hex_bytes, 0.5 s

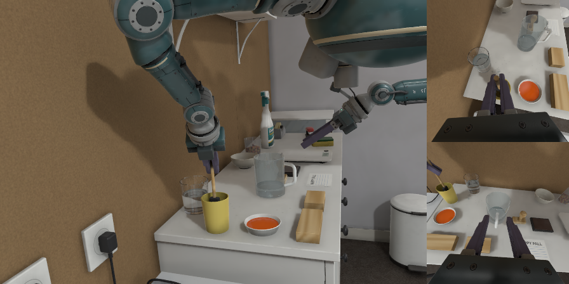R 248 228 956, -77 57 29, 35 0 94, 40. L -21 238 800, 6 75 66, 100 0 -9, 7. Camera 393, -2 21 98, 100 8 0

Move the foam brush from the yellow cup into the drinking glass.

800800800800800800811B1773C66A91C8BE6F0FFF
